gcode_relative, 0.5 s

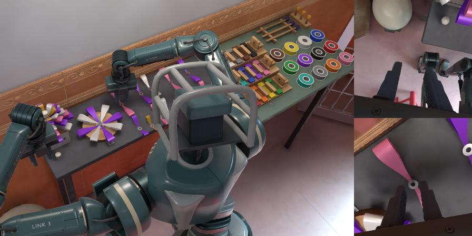R 503 -77 811, 0 0 -100, -35 -94 0, 22. L 340 305 949, 1 0 -100, -6 -100 0, 35. Base. Camera -297 422 1943, 42 -44 -79, -61 -78 11

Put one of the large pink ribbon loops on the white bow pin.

T1 G91 G1 X-0.1 Y0.3 Z-15.2 A0.0 B0.0 C0.0 S14.9
